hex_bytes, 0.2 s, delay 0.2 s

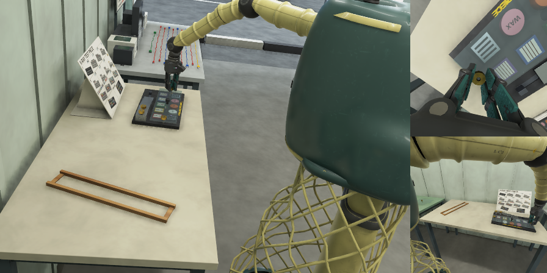R -83 777 1929, 0 100 0, -87 0 -50, 23. Base. Camera 835, 6 48 87, 99 -13 0

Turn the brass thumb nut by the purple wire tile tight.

8008008008227FEB48DD7800800800
